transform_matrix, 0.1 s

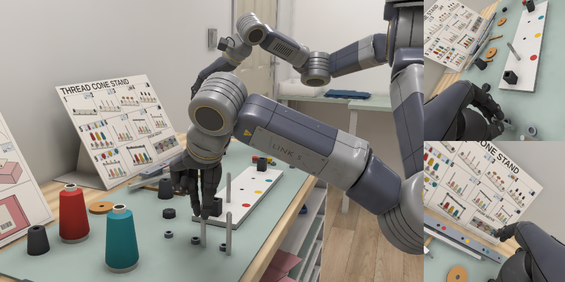R 593 -73 189, 0 0 -100, 99 -12 0, 96, tips 15 -12 123, 23 106 124, 6 106 125, -10 40 66, -21 39 60. L 401 375 79, 0 0 -100, -68 73 0, 0, tips 15 -39 124, 23 -54 125, 6 -54 126, -9 -40 61, -21 -40 56. Base. Camera 117 961 372, 40 -88 -25, -91 -42 0
right matrix: 0.118 0.993 0.000 0.593 0.993 -0.118 0.000 -0.073 0.000 0.000 -1.000 0.189; gripper: 0.096; thumb: 0.015 -0.012 0.123; index: 0.023 0.106 0.124; middle: 0.006 0.106 0.125; ring: -0.010 0.040 0.066; little: -0.021 0.039 0.060
left matrix: -0.729 -0.685 0.004 0.401 -0.685 0.729 0.003 0.375 -0.005 -0.001 -1.000 0.079; gripper: 0.000; thumb: 0.015 -0.039 0.124; index: 0.023 -0.054 0.125; middle: 0.006 -0.054 0.126; ring: -0.009 -0.040 0.061; little: -0.021 -0.040 0.056
base: 0.000 0.000 0.000

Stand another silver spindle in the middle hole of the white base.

right little: -0.021 0.040 0.061
left matrix: -0.729 -0.685 0.004 0.402 -0.685 0.729 0.003 0.374 -0.005 0.000 -1.000 0.084; thumb: 0.015 -0.043 0.123; index: 0.023 -0.052 0.124; middle: 0.006 -0.051 0.124; ring: -0.010 -0.040 0.062; little: -0.021 -0.040 0.055
